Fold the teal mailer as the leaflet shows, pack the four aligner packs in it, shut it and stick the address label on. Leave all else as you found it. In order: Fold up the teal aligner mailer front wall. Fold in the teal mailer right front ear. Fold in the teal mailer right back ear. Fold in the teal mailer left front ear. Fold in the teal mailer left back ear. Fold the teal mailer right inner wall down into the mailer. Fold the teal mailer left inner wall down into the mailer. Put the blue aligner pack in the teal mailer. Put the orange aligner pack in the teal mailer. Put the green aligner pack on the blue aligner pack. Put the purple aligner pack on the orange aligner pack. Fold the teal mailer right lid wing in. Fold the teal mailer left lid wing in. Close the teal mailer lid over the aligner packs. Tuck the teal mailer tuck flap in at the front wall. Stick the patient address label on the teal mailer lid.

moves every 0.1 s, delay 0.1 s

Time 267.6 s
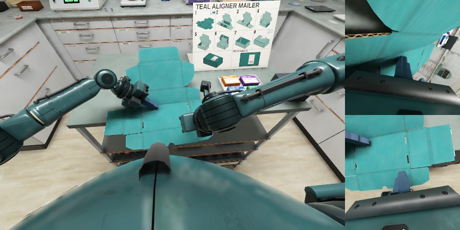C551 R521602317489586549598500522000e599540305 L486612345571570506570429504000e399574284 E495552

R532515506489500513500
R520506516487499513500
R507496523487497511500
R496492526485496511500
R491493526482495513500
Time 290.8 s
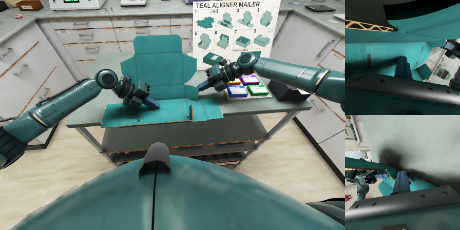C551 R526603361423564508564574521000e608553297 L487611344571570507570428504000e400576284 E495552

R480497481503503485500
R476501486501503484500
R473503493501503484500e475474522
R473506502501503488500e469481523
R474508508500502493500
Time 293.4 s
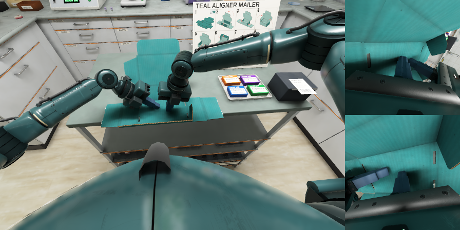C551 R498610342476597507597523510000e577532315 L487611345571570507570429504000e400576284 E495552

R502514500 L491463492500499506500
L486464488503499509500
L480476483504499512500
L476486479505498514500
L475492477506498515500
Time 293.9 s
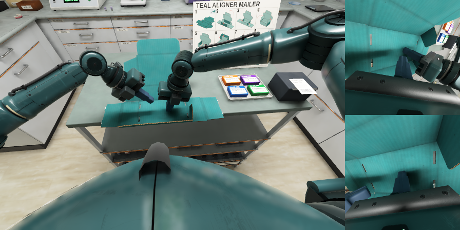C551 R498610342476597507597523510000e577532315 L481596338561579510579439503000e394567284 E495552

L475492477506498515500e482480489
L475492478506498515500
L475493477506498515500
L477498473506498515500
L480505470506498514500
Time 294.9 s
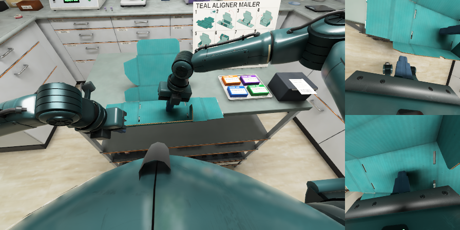C551 R498610342476597507597523510000e577532315 L461601308516593534598482502000e380559271 E495552

L504529507
L502518507
hold
hold
hold
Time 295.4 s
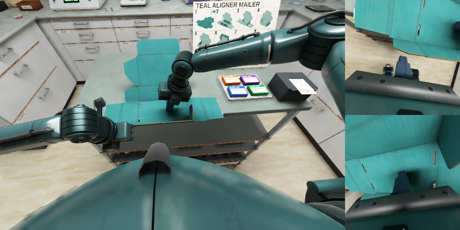C551 R498610342476597507597523510000e577532315 L463612308515592535599484502000e382565270 E495552

hold
hold
L500500502
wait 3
L493494512505500501500
L488488523510500500500e491489493
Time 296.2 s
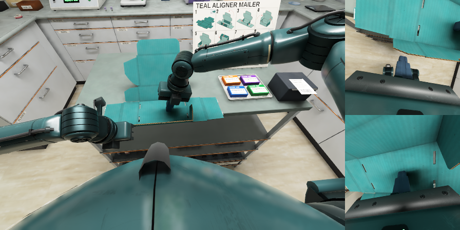C551 R498610342476597507597523510000e577532315 L462612309515592536599484501000e382565271 E495552

L488487526504501496500
L492489526494503491500
L498491526488505486500
L503492526486505483500
L510494525485504483500
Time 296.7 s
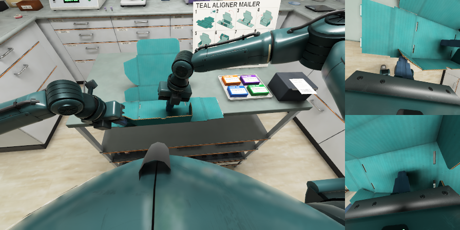C551 R498610342476597507597523510000e577532315 L459605322530590530595469498000e378559268 E495552

L518497523485503486500
L524501516487501492500
L527503510489500496500
L529505502
L527506495498500500500
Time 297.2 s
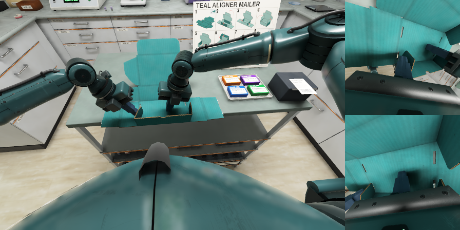C551 R498610342476597507597523510000e577532315 L470604331547588507588453505000e386561278 E495552

L519505492
L511504494
L507505494
L505505494e500499500
L503503497
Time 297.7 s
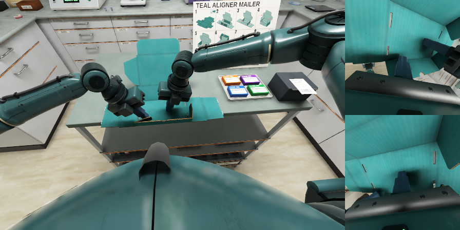C551 R498610342476597507597523510000e577532315 L478606326547588507588453505000e390564282 E495552

hold
hold
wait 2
L500502501
hold
hold
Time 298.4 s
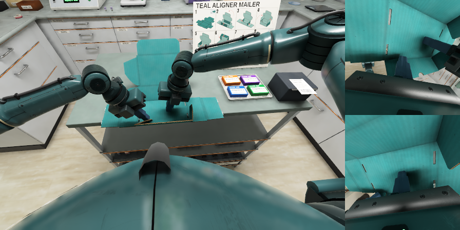C551 R498610342476597507597523510000e577532315 L479607326547588507588453505000e390563282 E495552

hold
L481493513
L463485524500500499500
L455490528502500492500
L454499528503501485500
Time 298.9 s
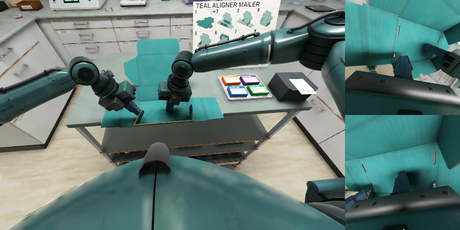C551 R498610342476597507597523510000e577532315 L469603332548587507587451505000e387561280 E495552

L455504531504501481500
L459504535505501480500
L465506541505501480500
L476507544505502482500
L492513548503501488500
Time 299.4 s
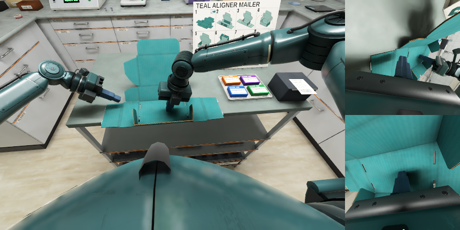C551 R498610342476597507597523510000e577532315 L447604351576564512564424498000e383566271 E495552

L509516545501501495500
L522509526e525501525
L527501505501500501500e505500505
L518493488504499503500e486499487
L508489479507499505500e475496476
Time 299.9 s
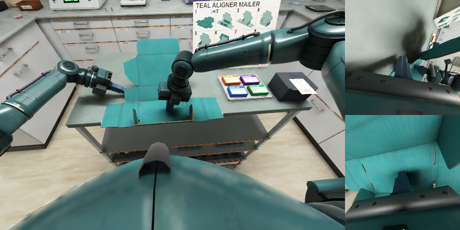C551 R498610342476597507597523510000e577532315 L454607363581557513558419495000e396570284 E495552

L507490476508499510500
L512492476507498514500
L518494480504497515500
L523498485500496515500
L526502492498496516500
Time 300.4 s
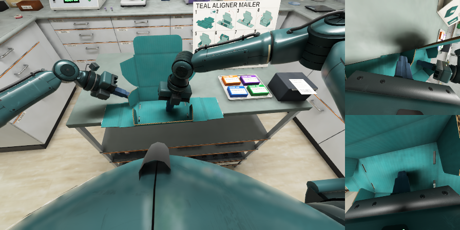C551 R498611342476597507597523510000e577532315 L460602351566572524575435490000e385565274 E495552

L528504498497497515500
L528507506498498511500
L526510512499499506500
L517509513
L508506510
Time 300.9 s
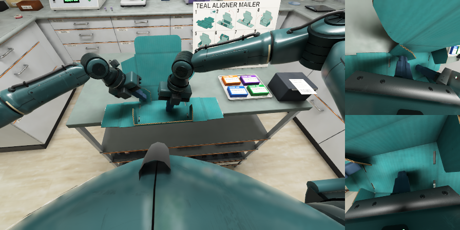C551 R498611342476597507597523510000e577532315 L474605352548584525587451494000e393562285 E495552

L503505508500499500500
L502503505500500501510
L495490495501505503508
L487476486502510507521
L486470485504515511500
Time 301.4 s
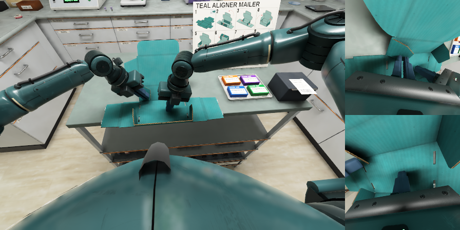C551 R498611342476597507597523510000e577532315 L474603352546585524589455490006e396562288 E495552

L490470488505520514529
L493477491504523515500e502478508
L495485492503525514526e505481509
L496493494502526512500e507486509
L496497495501526511522
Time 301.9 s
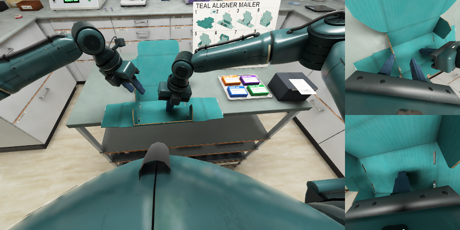C551 R498611342476597507597523510000e577532315 L469590346532593516585479451047e394551290 E495552

L497498496501526511500
L497500496501526511520
L497501496500526511500
L497502496500526510520
L497502497500526510500
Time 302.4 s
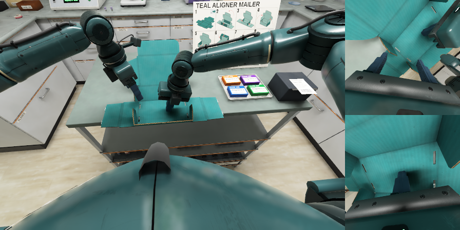C551 R498610342476597507597523510000e577532315 L468589342517598505554495416084e399546294 E495552

L496502498500526511520
L497501498501526511500
L497502498501525509500
L498502499500516506500
hold
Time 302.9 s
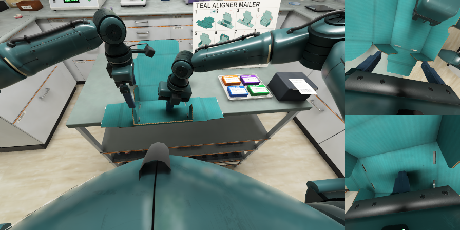C551 R498610342476597507597523510000e577532315 L466589340501600502510502400108e404543298 E495552

L500501501
hold
L500502501
L501509501e500500500
L501516500
L501516500
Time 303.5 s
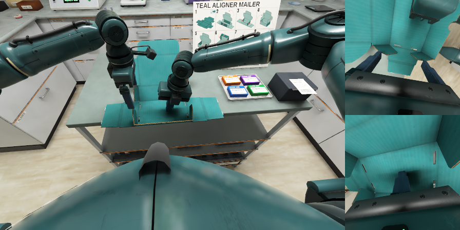C551 R498610342476597507597523510000e577532315 L466591340499600502508502400108e405543298 E495552

L500513501499500500486
L500508501
L500508500500500500475
L500508500
L500508500499500499480
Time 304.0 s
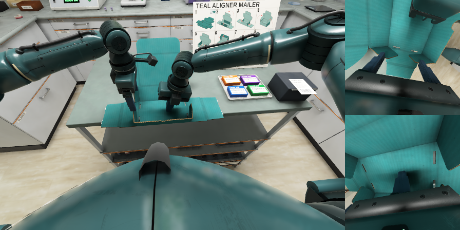C551 R498611342476597507597523510000e577532315 L467595340499600503508503400087e404545298 E495552

L500508499
L500507499499500500482
L500508499
L500508500498500500481
L499508500
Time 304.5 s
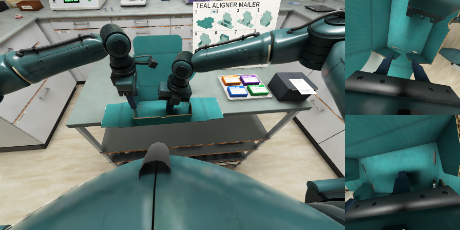C551 R498610342476597507597523510000e577532315 L467596339500600504508504400053e404546297 E495552

L499508500498500500481
L499509499498500500500
L500509500498500500492
L502509501498500500500
L504510501
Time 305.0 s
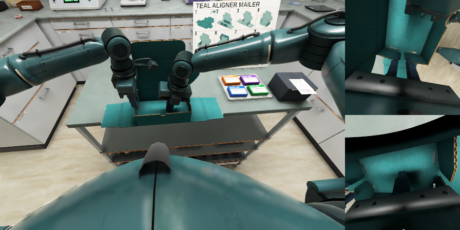C551 R498610342476597507597523510000e577532315 L467598338500600501508501400021e404547297 E495552

L507511502
L509512502
L509513502
L508513502
hold
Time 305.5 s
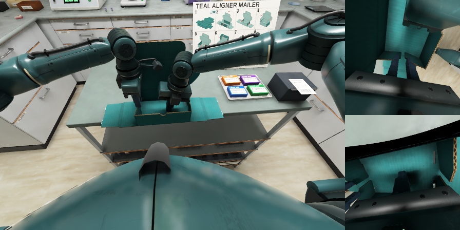C551 R498611342476597507597523510000e577532315 L470599339500600501508501400020e407547299 E495552

L501511501
hold
hold
hold
R502488500e503489498
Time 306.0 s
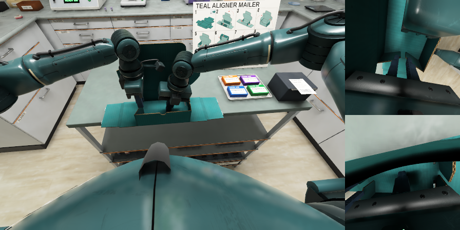C551 R498610342476597507597523510000e577532315 L472599339500600501508501400021e408548300 E495552

R505463500499500500500e508477495
R514449501499500504500
R528455499497500507500
R543469499495500511500
R553481499494499514500
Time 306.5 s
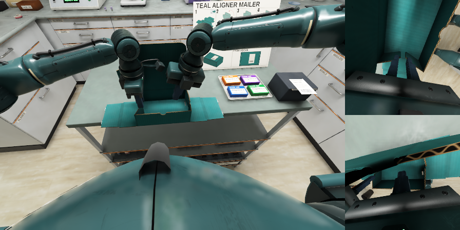C551 R507591341470595504595530509000e587524310 L472599338500600501508501400021e408548299 E495552

R557490498494499514500e560516462
R556497497494499512500e550515461
R554509495496500508500e540516463
R554523493498500504500e532515465
R552531491
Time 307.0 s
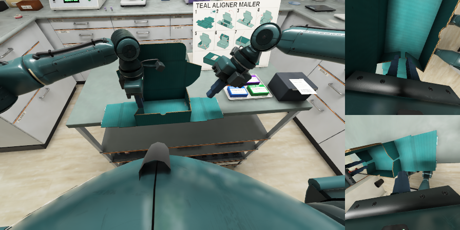C551 R538589338450587497586550507000e616532290 L472599338500600501508501400021e408548299 E495552

R549533492
R540535493
R529536494
R512532496
R498529498
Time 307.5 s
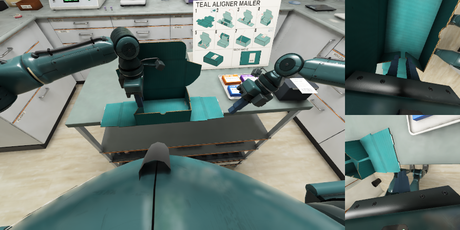C551 R559607333450586496586551507000e626539276 L472598338500600501508501400021e408547299 E495552

R491526500
R490523500
R493514500e495501508
hold
hold
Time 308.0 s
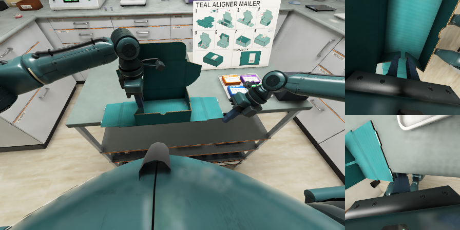C551 R556618332450587496586550507000e624542279 L472599338500600500508500400021e408548299 E495552

R500501501
R499501501
R494499501 L498511501
R490495500 L498512501
R490481500
R492467501
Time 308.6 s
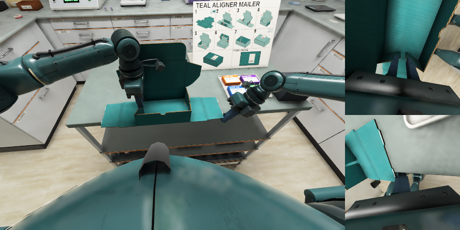C551 R554617332450587496586550507000e624542280 L472599338500600501508501400021e408548300 E495552

R487460501 L498512501
R483461500
R478464500
R473466499e492485511
R469470499
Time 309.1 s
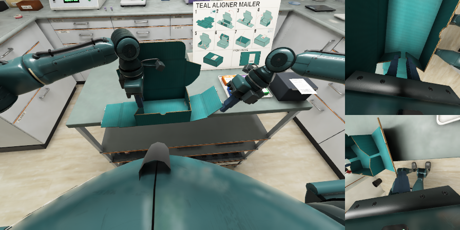C551 R547598332450587496586550507000e624537280 L472599339500600501508501400022e408548300 E495552

R472477499500500499500
R497496501500500496500 L498512500
R525514504500500493500
R540525505500500491500
R539527507501500489500
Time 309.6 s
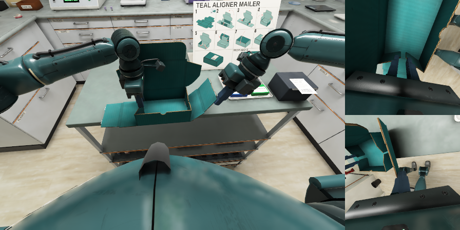C551 R542591331455589497589545507000e621532283 L472599339500600501508501400020e408548300 E495552

R528524519501500491500
R516520532501500494500
R508519540500500496500e482500524
R502516542500500497500
R492511536500500499500
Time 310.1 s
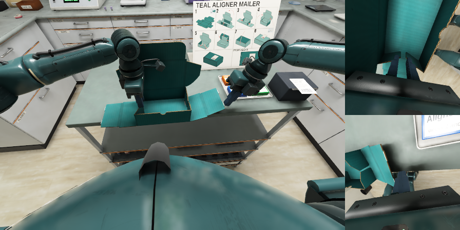C551 R556603343468595497594532507000e619535287 L472599339500600501508501400021e408548299 E495552

R482505526500500502500
R477490514500500508500
R476477504499500512500
R477472500499500513500
R474473499499500511500
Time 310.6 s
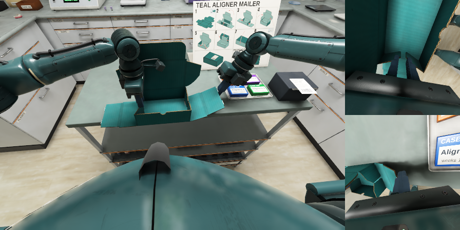C551 R548600354459591497591541507000e611536296 L472599339500600501508501400021e408548300 E495552

R474476498e496491503
R472478499e491487507
R472481500503500497500e489485508
R471484501508501494500
R471488502512501492500
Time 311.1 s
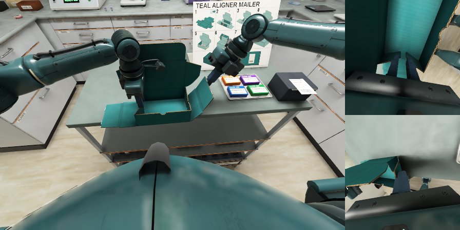C551 R533587353452588498587548508000e608532298 L472600339500600501508501400021e408548299 E495552

R470490502515501491500
R470494502519502489500
R470497502521503489500
R474502501518503492500
R479507500514503495513e480488508
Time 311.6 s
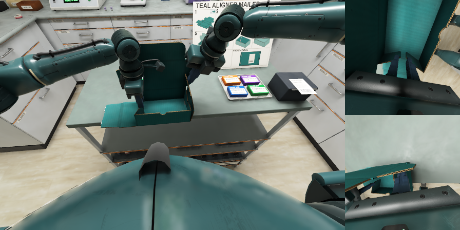C551 R517582354470591527595526516000e598521303 L472600339500600501508501400021e408548300 E495552

R486510500511503496500e482492507
R491512500509502496530
R495513501508502496500
R498514501507503495528
R501512501506503495500
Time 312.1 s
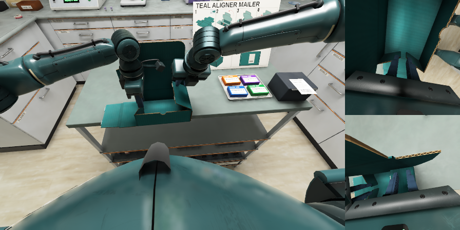C551 R511587353480585548598514516026e590518307 L472600339500600502508502400021e408548299 E495552

R503510500505503496524
R504508500504504496500
R504508501504504496521
R505508501504503496500
R505507501504503496500
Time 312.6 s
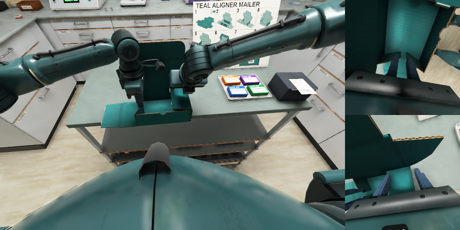C551 R512591353490581558599504510068e585519309 L472600339500600502508502400021e408548300 E495552

R503505501502502497500
hold
hold
R500513502e497503502
R499523502500499499488e493510505
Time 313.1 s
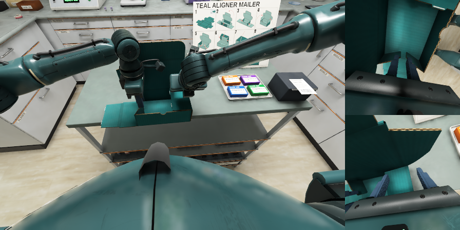C551 R513592353495578562600501508074e584519310 L472600339500600502508502400021e408548300 E495552

R498522502e494512505
R499516502499500500477e496508503
R500513502
R501512502499500500485
R501509501
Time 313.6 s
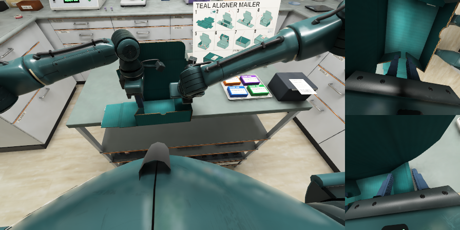C551 R513601353495579562600500508051e581524312 L472599339500600501508501400022e408548300 E495552

R503506501500500499488
R504506502
R502506501500500500490
R502505501
R501503501499500500490
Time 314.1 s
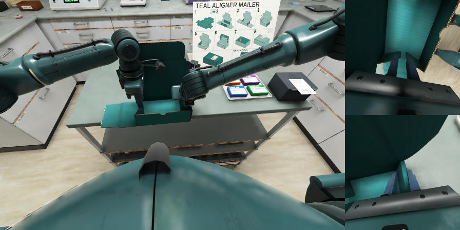C551 R515604354495578562600500508024e582525312 L472600339500600501508501400022e408548300 E495552

R502502501
R500500501500500500492
R502499501
R501497501500500500495
R501497501500500500495
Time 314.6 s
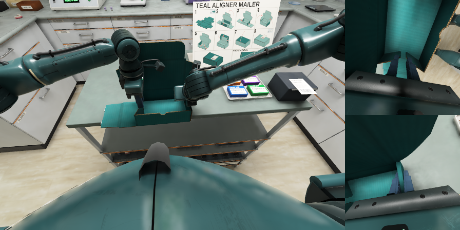C551 R517604354495579561600500508009e584525311 L472599339500600501508501400022e408548299 E495552

hold
hold
R501505502500500500507 L498510500
R501511502 L498508500
R501514501 L498507500
R501519501 L498506500
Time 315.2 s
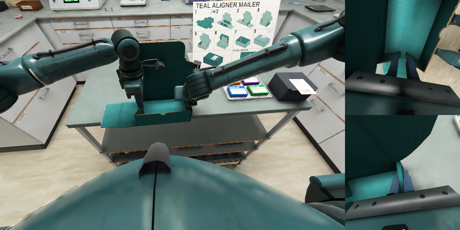C551 R517604354494579562600500509009e585526311 L472599339500600501508501400021e408548300 E495552

R501522501498500500507e495509503
R501521501498500500500
R501519501
R501521501
R501521501
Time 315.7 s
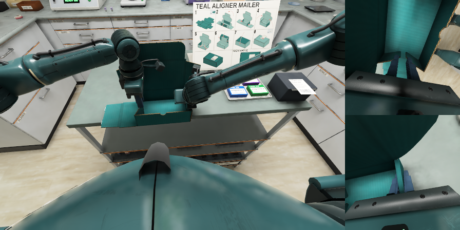C551 R517608354494578562600500509010e584528312 L472599339500600501508501400021e408548300 E495552

L499506501
hold
hold
R501519502501500500508
hold
R501518502
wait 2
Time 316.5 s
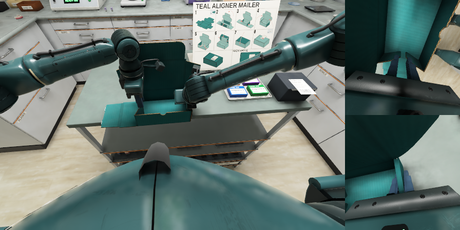C551 R517609354494580560600501509009e584528312 L472599339500600501508501400021e408548300 E495552

R501518502
R501519502
R501520502
hold
R501520502
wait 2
R501520502502500500504
R501519502503500500500
hold
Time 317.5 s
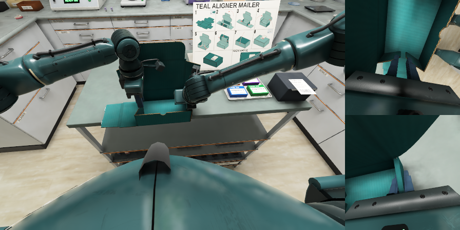C551 R517609354495581559600500509010e584528312 L472599339500600501508501400021e408548300 E495552

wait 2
R501518502 L484489493499491497495
R501517502 L469474486500482495500
R501516503 L467472484500476493495
R501515503 L473481485498473492500e465493473
R501513503 L475491488496472491500
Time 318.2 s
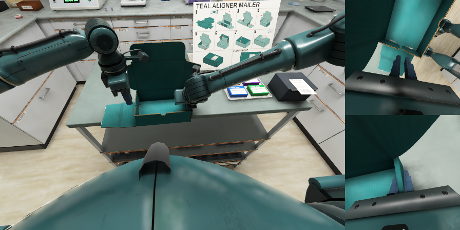C551 R517609354495581559600500509009e584528312 L462591334506600502530501405011e397546293 E495552

R501512503 L477498490494472491496
L478502490493472490500
L478503490494472490497
L478503491494472490500
L478505492493473490500
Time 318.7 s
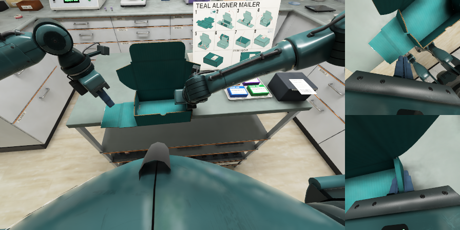C551 R517609353494581559600500509009e584528312 L449588326523597501573483434000e382546277 E495552

L476511492492473490500
L472518493491473490500
L469528495490474489500
L468537496490475488500
L475539497491480490500
